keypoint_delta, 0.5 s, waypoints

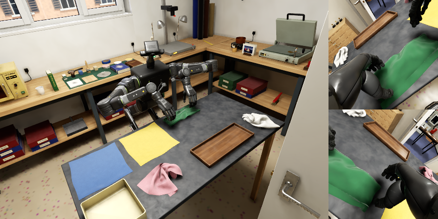R -26 748 1084, 8 99 9, 73 0 -68, 68, tips 15 5 124, 22 88 126, 4 88 125, -13 89 122, -28 91 109. L 114 758 1239, -11 99 -4, -45 -1 89, 68, tips 15 -5 124, 21 -88 126, 4 -89 126, -13 -88 121, -27 -91 109. Base. Camera 823, -4 54 84, 100 8 0

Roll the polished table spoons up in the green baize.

R549516535511499513510498500t500499500i500500500m500500500r500500500l500500500 L531508472491499486490498496t500500500i500500500m500500500r500500500l500500500
